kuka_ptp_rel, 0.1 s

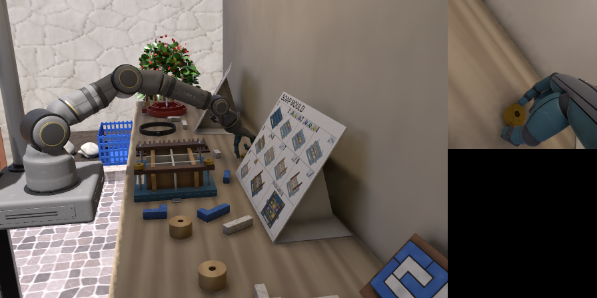R joints -33 60 -24 58 22 29 1, 661 216 16, 0 0 -100, 99 17 0, 25, tips 13 14 104, 13 65 105, 5 37 63. Torso joints 535. Base. Camera 349 -1107 490, 17 93 -32, 98 -18 0

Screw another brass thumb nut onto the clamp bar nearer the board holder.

GRIP(24.9)
SET_thumb({thumb_x -0.1, thumb_y 1.7, thumb_z 0.0})
